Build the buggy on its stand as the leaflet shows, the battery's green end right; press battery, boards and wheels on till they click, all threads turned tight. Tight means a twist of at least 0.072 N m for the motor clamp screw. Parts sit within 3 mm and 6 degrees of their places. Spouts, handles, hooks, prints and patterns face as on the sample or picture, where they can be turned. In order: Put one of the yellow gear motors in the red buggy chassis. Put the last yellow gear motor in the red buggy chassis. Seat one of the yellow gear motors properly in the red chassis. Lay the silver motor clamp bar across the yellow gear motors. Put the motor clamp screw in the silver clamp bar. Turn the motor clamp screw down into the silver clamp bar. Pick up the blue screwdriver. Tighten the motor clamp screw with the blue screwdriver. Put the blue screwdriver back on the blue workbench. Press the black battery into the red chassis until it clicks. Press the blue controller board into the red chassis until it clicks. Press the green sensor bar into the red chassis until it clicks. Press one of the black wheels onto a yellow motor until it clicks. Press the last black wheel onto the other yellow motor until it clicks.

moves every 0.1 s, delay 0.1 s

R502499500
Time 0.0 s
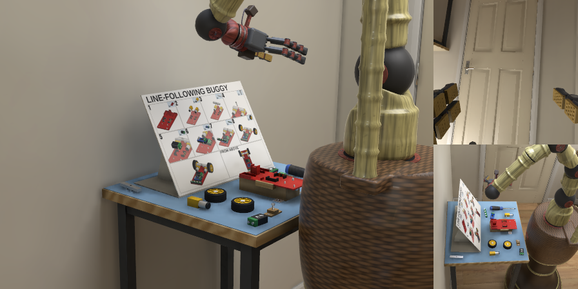C513 R550538684578535552441513580132e558439608

R502501500
R502506500e498508502
R501512500e498516501
R501519500e498522502
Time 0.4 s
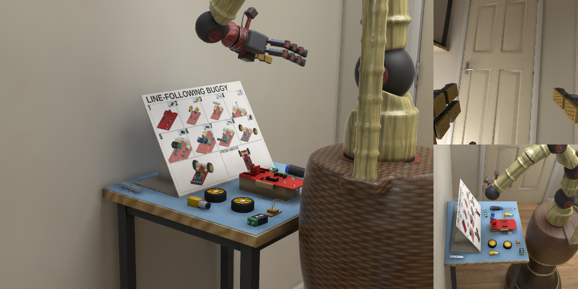C513 R550541684578535552441513580132e558440608

R501523500e496524503
R502525500e495524503
R502522500e497523502
R502521500e498523502
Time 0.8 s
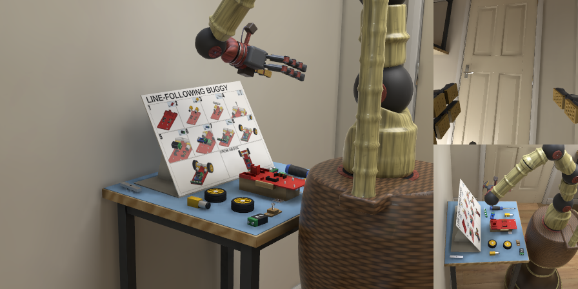C513 R550551684578535552441513580132e557449608

R502520500e498522501
R502519500e498521502
R501518500e498521502
R501518500e498521502
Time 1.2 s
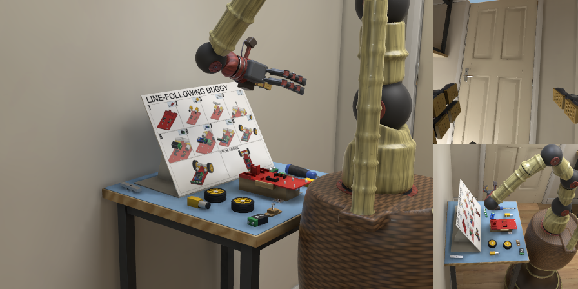C513 R550560684578535552441513580132e557459608

R501518500e498521501
R502519500e498521502
R502518500e498521501
R502514500e500519500
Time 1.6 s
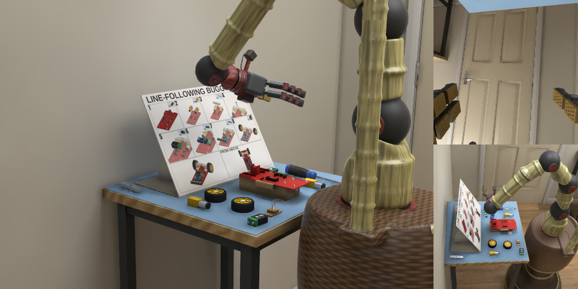C513 R550569684578535552441513580132e557467608

R501507500e501514499
hold
hold
hold
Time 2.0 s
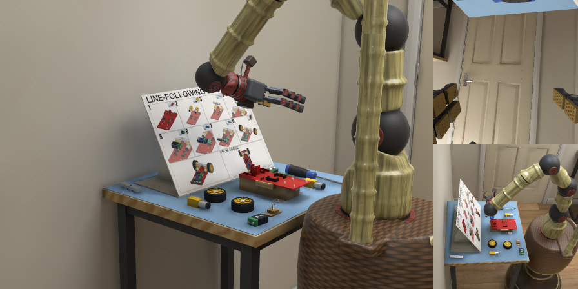C513 R550572684578535552441513580132e558473608

hold
hold
hold
Re496497503
hold
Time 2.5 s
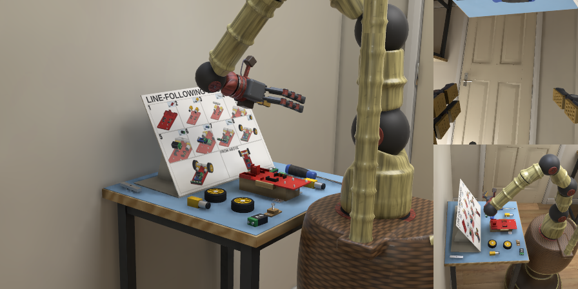C513 R550572684578535552441513580132e558472608

R502499500500500501460
R504501498501501505460
R507504496503502510460
R512507491506505520500
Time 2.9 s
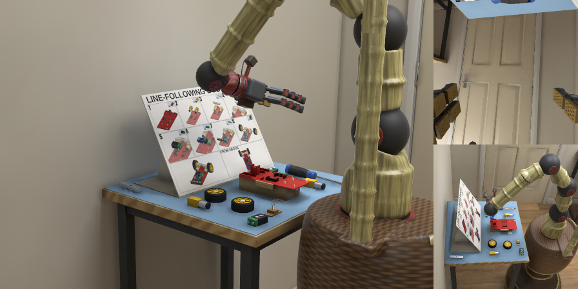C513 R550572683577537552441511580132e559471607

R516512487508508531460
R520514484509512539460
R521516483508516543460
R519516483505519544460
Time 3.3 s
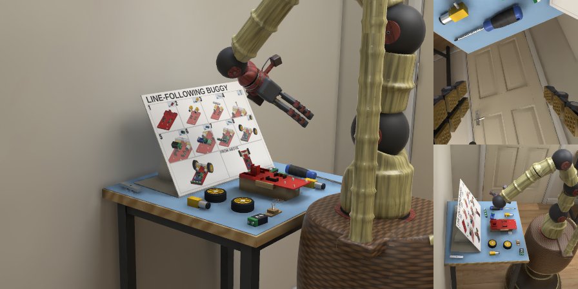C513 R556578678562561549453478586108e576466598

R516516484503520543460
R514515485501521539460
R514514486498521535460
R514514487496519531464
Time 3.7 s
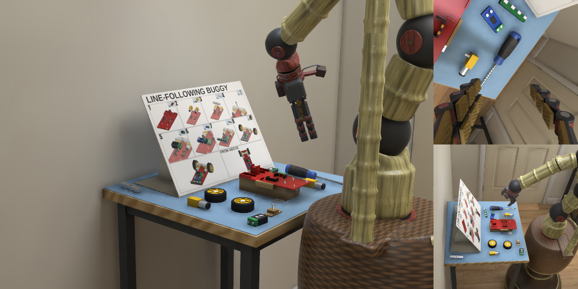C513 R564585671528587540502458591071e599463579

R514514487495517527500
R514514486495516524500
R514513486494515521500
R514514487493513519500
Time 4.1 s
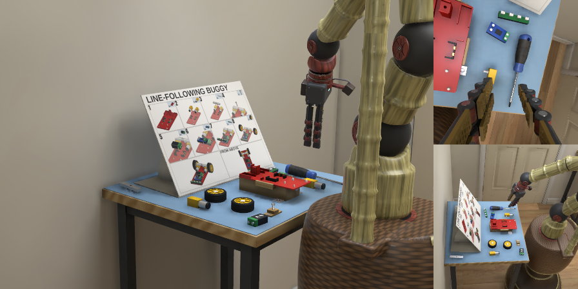C513 R570592666498595531542473587035e601464566

R511515489493512518500
R508515493494510514500e489498515
R504516496496507510500e493497521
R501515499498504505500e497499519
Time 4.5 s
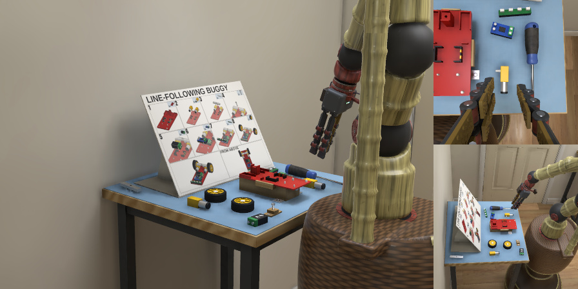C513 R575598662478595523561495579035e595464567

R500511500499502502500e499501513
R500505500
hold
hold
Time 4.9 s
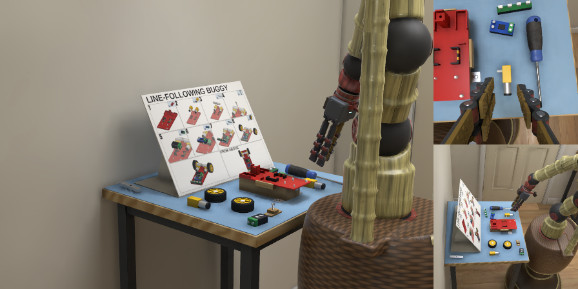C513 R575604662474594522564500576035e594464574

hold
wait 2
R501498499
R501497499
hold
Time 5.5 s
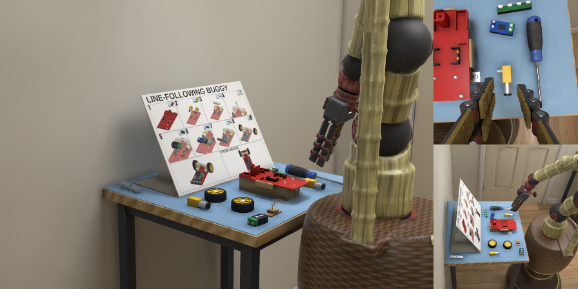C513 R575604662474594522564500577035e594464574

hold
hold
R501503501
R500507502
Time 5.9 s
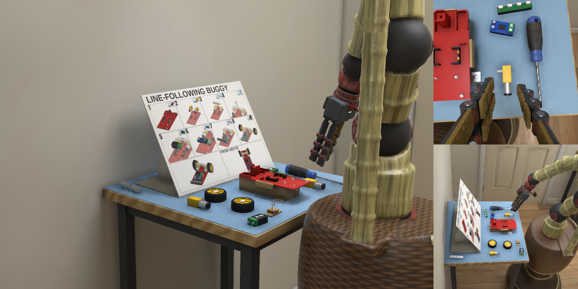C513 R575603662474594522564500577035e594464573

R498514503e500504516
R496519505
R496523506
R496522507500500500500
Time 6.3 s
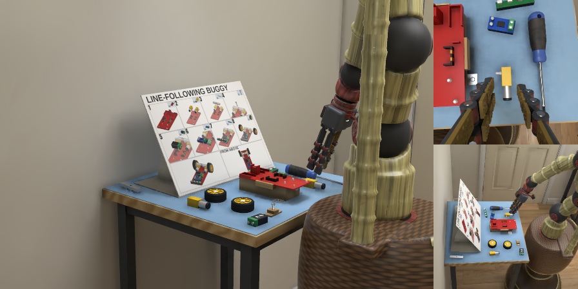C513 R573611664474594522564500576035e594465580

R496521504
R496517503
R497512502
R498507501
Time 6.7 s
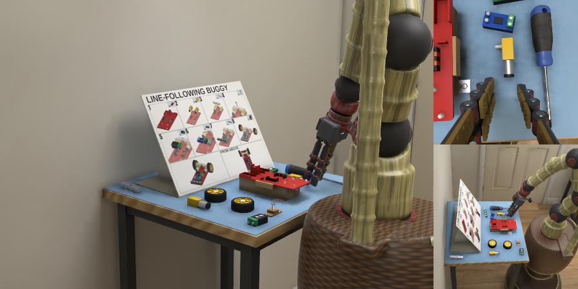C513 R571620666474594521564500577035e594469591

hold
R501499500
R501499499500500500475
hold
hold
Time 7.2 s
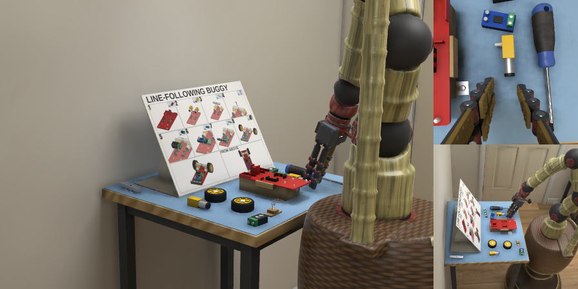C513 R571621666474594522564500576035e593470593

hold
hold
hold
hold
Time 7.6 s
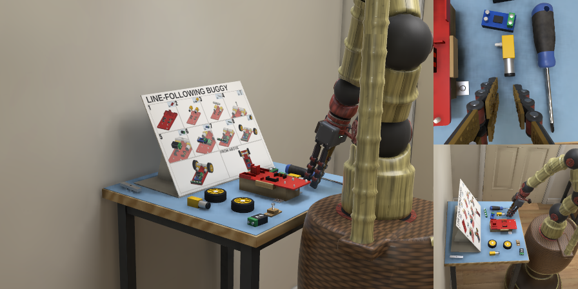C513 R571621666474594522564500576019e593470593

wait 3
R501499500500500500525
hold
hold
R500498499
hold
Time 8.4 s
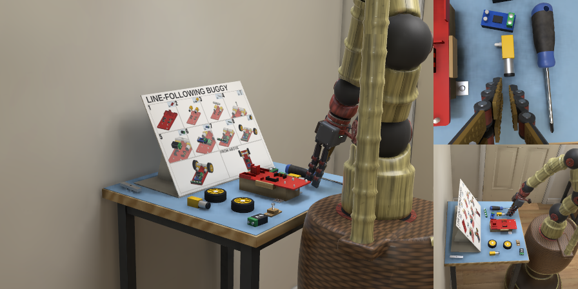C513 R571622666474594522564500576010e593470593

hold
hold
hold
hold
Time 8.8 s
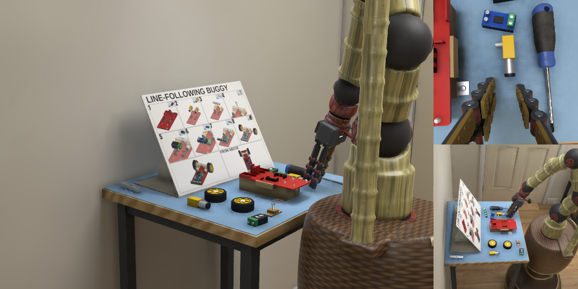C513 R571621666474594522564500577035e593470593

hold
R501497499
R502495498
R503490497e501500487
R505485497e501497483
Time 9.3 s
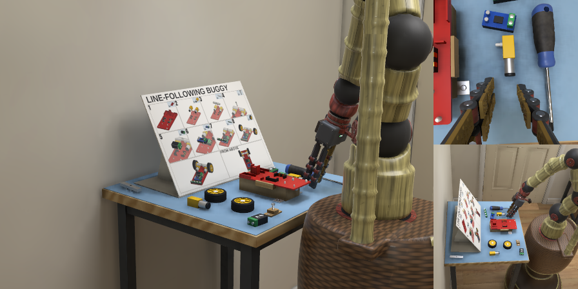C513 R571621666474594522564500577035e593469592

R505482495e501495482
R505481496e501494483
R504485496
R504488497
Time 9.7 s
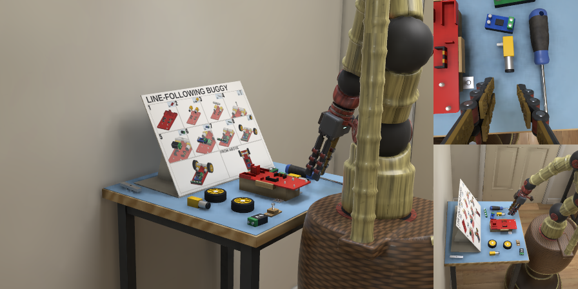C513 R573614664474594522564500576035e594468583

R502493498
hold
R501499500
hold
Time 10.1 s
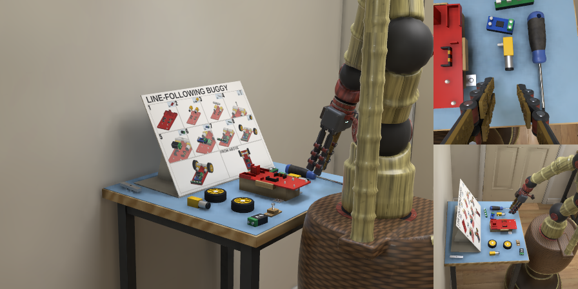C513 R573611664474594522564500576035e594467580

hold
hold
R495498505
R489499513
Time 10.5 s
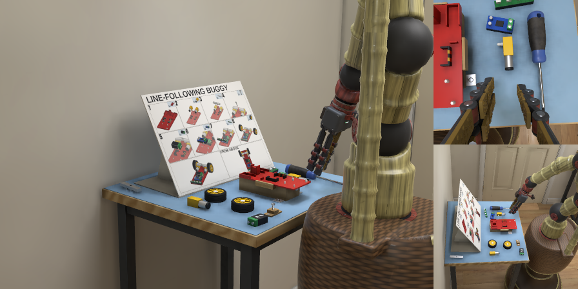C513 R573611664474594522564500576035e594467580

R483501521
R479502524
R481502521
R487501515501501501500
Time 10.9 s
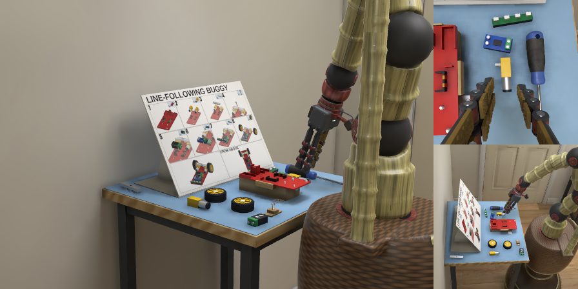C513 R565612673475594521564500577035e593467590

R494500507
hold
hold
hold
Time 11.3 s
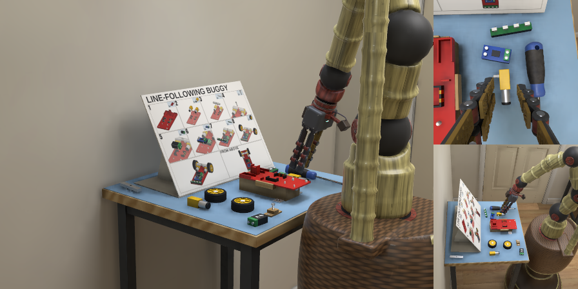C513 R563613676474594522565500576035e592467595

R500501500500499500500
R499505501
R497511502500498500500
R496515502e496507517
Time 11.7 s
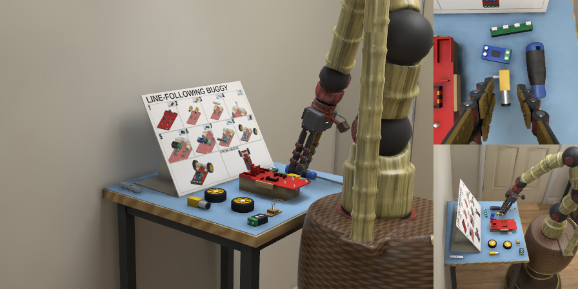C513 R562614676474594522564500577035e592468596

R495516502e496507518
R496514502500499501500e496507517
R497510501e498506512
R499506501
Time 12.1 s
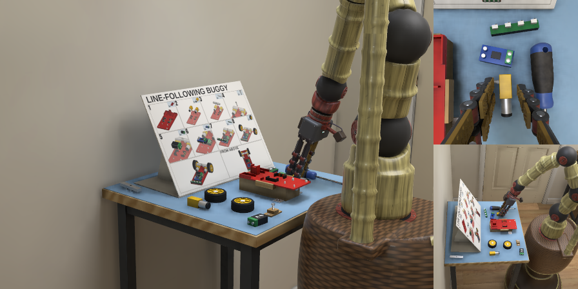C513 R560622677473594521563501578035e590471603

hold
R500500500501500500475
hold
hold
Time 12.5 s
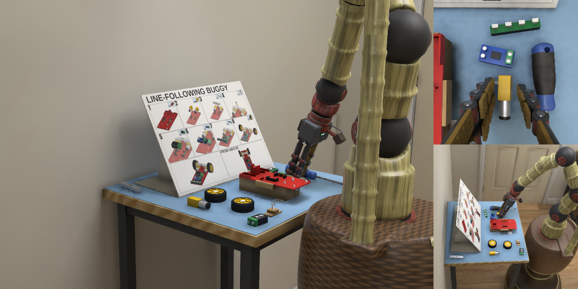C513 R560622678473594521562500578035e590472605

hold
hold
hold
hold
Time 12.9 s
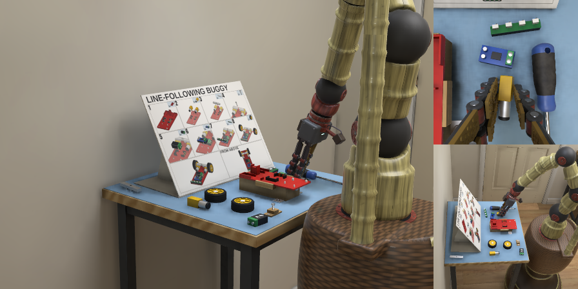C513 R559623678473594521563501578024e590472605

hold
hold
R501500499
hold
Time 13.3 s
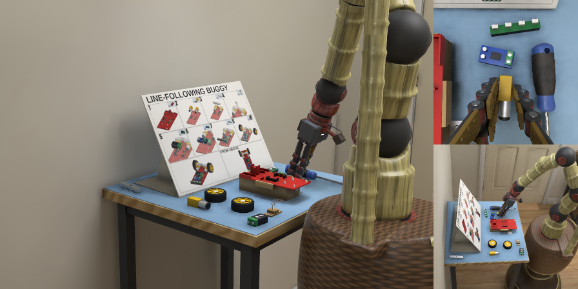C513 R560623678473594522563500578021e590472604

hold
R501499499
hold
hold
hold
R500499499500500500514
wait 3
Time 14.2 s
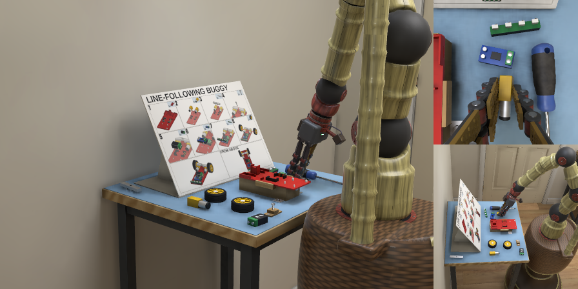C513 R560623678473594522563500578021e590472604

R501499500
hold
hold
hold
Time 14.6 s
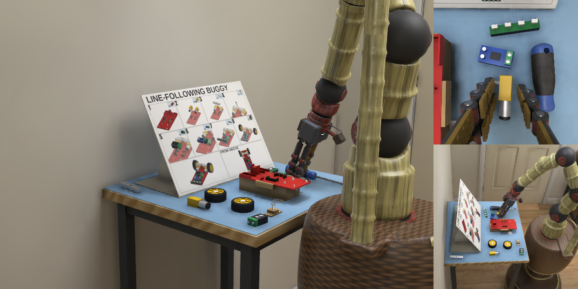C513 R560622678473594521563500578035e590472604

R501498499
R501496498
R502492497
R504486496
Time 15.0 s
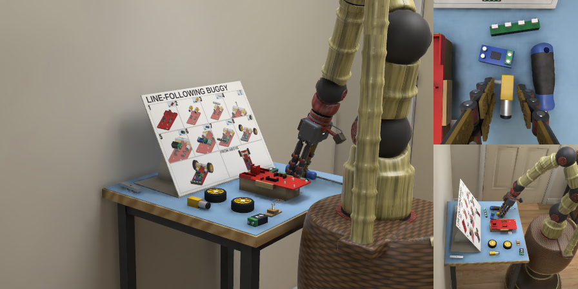C513 R560622678473594522563500578035e590472604

R506482495
R506481495
R505484496
R503488497
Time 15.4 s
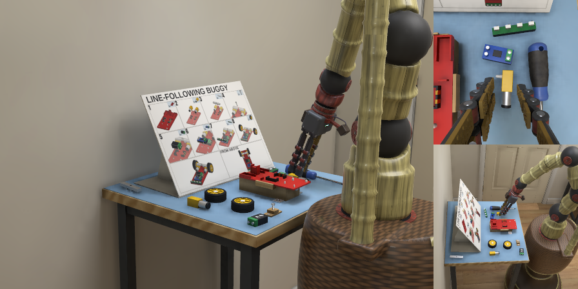C513 R562615676473594522563500578035e592468598

R502492498
hold
hold
hold
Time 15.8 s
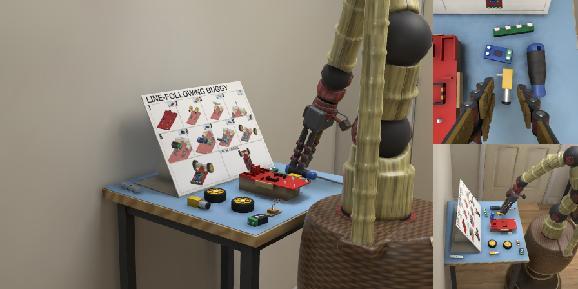C513 R563612675473594522563500578035e592467595

R500501500500502500500
R499505501500503500500
R498511503500504500500
R497514504500505500500
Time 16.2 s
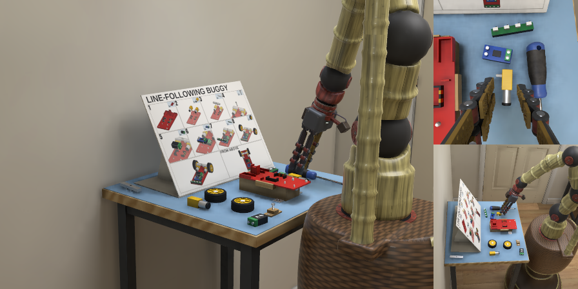C513 R562614676474594522565500576035e592467596

R497515503500504500500
R497514502500503500500
R498510502
R499505501
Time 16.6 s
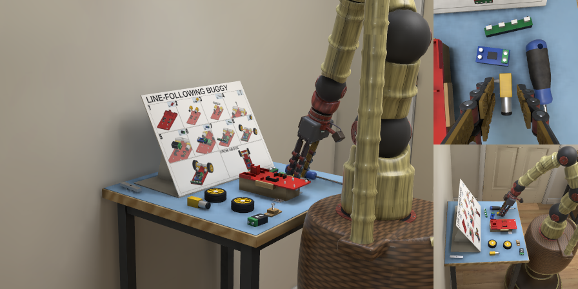C513 R560621678475594523569500572035e590470602

R500501500
hold
hold
R500499500500500500475
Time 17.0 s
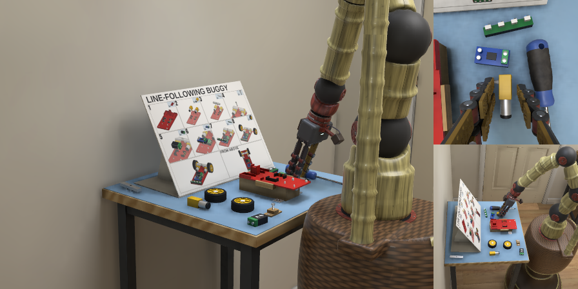C513 R560622678475594523569500572035e590471604

hold
R501499499
hold
hold
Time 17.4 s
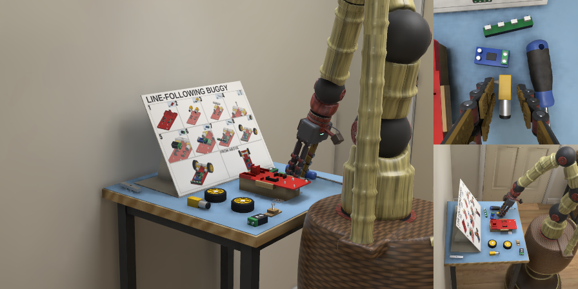C513 R560622678475594523569500572035e590471604

hold
hold
hold
hold
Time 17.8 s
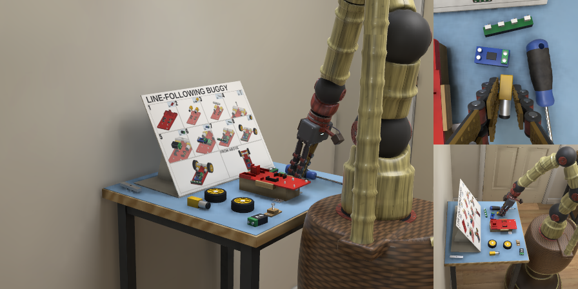C513 R560622678475594523569500572021e590471604

hold
hold
hold
R500495498
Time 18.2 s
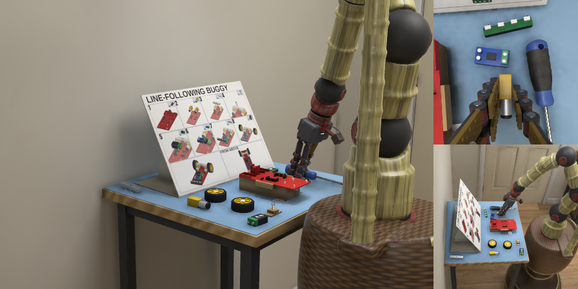C513 R560622678475594524569500572018e590471604

R498490496
R494480491
R488471483500500499500
R479463475500499498500
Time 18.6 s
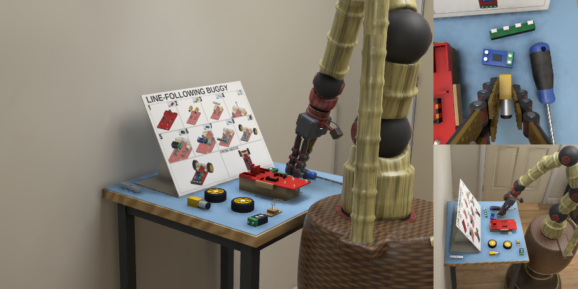C513 R558616675475594524569500572018e590468600

R471462469
R462467470500498499500e511492466
R455475475499496500500
R451487481499495502500
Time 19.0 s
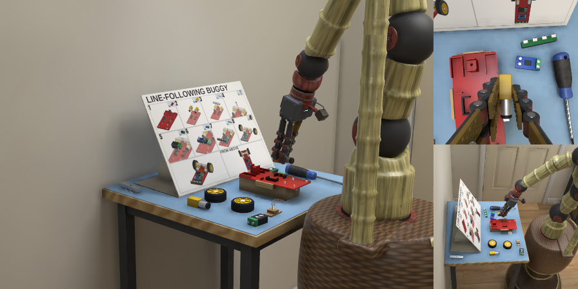C513 R544602663478594525568497573018e594461584

R451499486499495503500
R462508489499496503500
R476512491
R489512494499499502500
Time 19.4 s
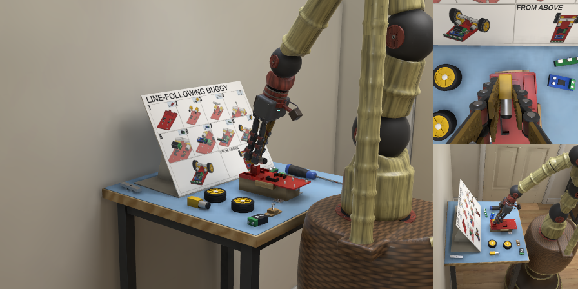C513 R526603658475594522563499577018e591461587

R497509497
R501504500
hold
R501499500
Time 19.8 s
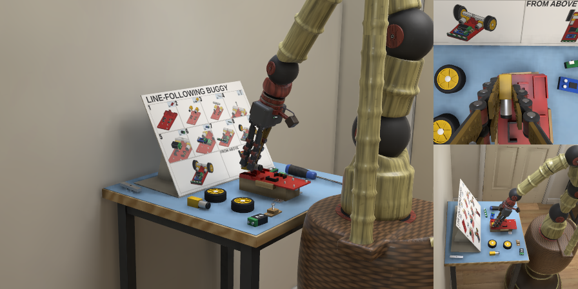C513 R524606657474594521563500578018e588462591

hold
hold
R502499498
R503498496
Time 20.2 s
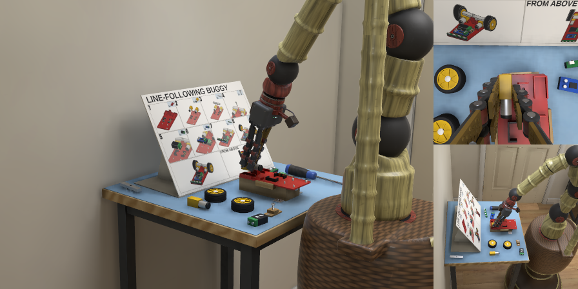C513 R524606657474594521563500578018e588462591

R504498495
R504498496501501501500
R503499497
R501499499500500500500
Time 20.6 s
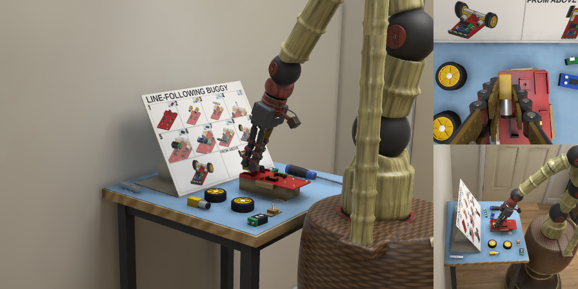C513 R525606655473594522564500577018e590462589

hold
hold
hold
R502501499
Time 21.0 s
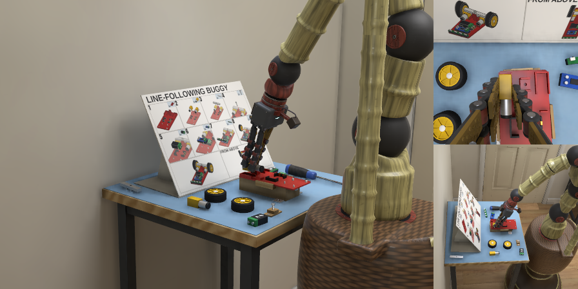C513 R525606655473594522564500577018e590462589

R502503500
R501504500
R501504500
R501505499
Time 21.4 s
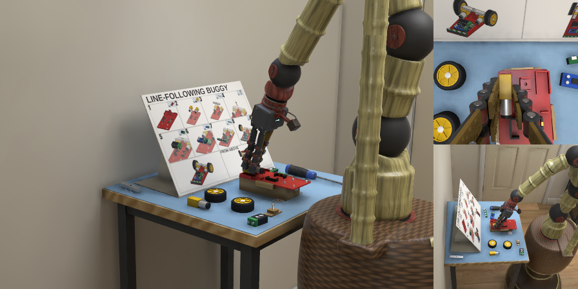C513 R525608655473594522564500577018e589462590

R501505500
R501504500
R502498500
hold
